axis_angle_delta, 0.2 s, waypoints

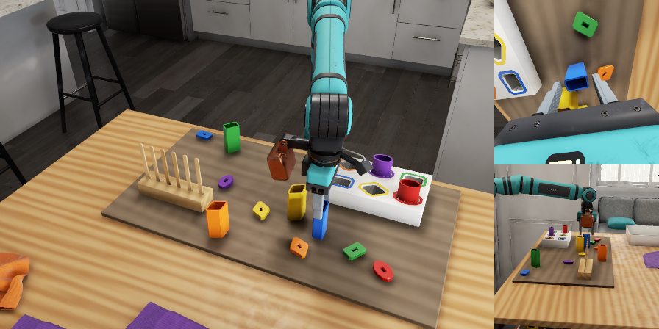R 590 312 973, 0 0 -100, 96 29 0, 58. Camera 1287 686 1652, -62 -52 -59, -62 78 -4

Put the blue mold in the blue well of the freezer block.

position: 0.0 0.1 -1.7; rotation: 0.09 -0.17 0.98 0.4
